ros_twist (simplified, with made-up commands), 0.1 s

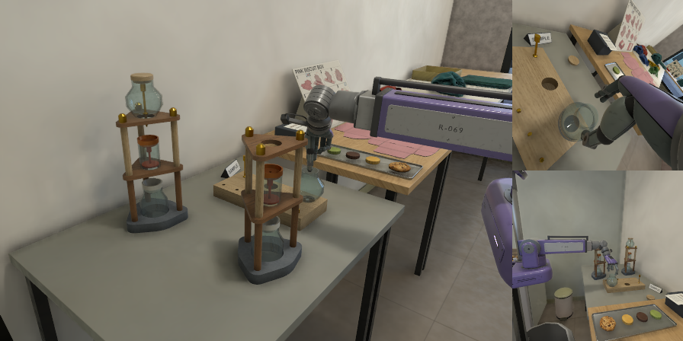R 579 -194 164, 0 0 -100, 18 -98 0, 69, tips 15 5 122, 24 90 123, 7 89 123, -8 31 78, -18 32 71. Base. Camera 355 849 587, 32 -86 -40, -93 -36 2

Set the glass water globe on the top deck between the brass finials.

twist: {linear: {x: 0.004, y: 0.003, z: -0.036}, angular: {x: 0.00, y: 0.00, z: 0.00}}
gripper: {position: 0.069}
thumb: {thumb_x: 0.000, thumb_y: 0.000, thumb_z: 0.000}
index: {index_x: 0.000, index_y: 0.000, index_z: 0.000}
middle: {middle_x: 0.000, middle_y: 0.000, middle_z: 0.000}
ring: {ring_x: 0.000, ring_y: 0.000, ring_z: 0.000}
little: {little_x: 0.000, little_y: 0.000, little_z: 0.000}
cmd_vel: {linear: {x: 0.000, y: 0.000}, angular: {z: 0.00}}
